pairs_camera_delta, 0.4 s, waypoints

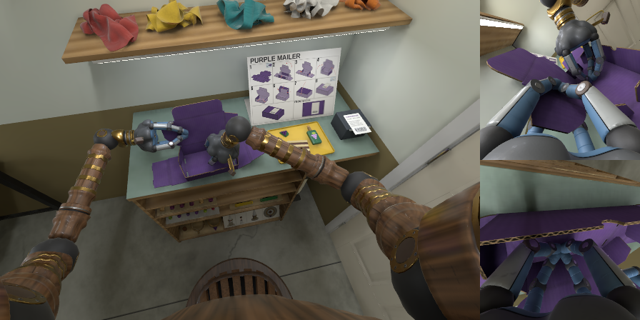R -106 -17 921, -36 28 89, -81 -57 -15, 0, tips 0 -8 173, 10 2 175, -1 12 176, -11 1 175. L -223 -103 849, 98 -9 18, 17 85 -50, 0, tips 0 6 177, 13 4 180, 7 -11 178, -6 -9 174. Base. Head -7 57. Camera 1644, 0 -54 -84

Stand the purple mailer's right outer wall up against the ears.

R: position x=+5 y=-50 z=-74 rotation rx=-0.6 ry=-0.7 rz=-0.6 grip=+45 thumb thumb_x=+0 thumb_y=-25 thumb_z=+6 index index_x=+25 index_y=-2 index_z=+4 middle middle_x=+0 middle_y=+23 middle_z=+3 ring ring_x=-24 ring_y=-1 ring_z=+4 | L: position x=+0 y=+5 z=+4 rotation rx=-0.9 ry=+0.7 rz=+0.5 grip=+1 thumb thumb_x=+0 thumb_y=-26 thumb_z=-19 index index_x=-42 index_y=-4 index_z=-35 middle middle_x=-7 middle_y=+39 middle_z=-32 ring ring_x=+31 ring_y=+9 ring_z=-26 | base forward=+0 left=+0 turn_left=+0.0
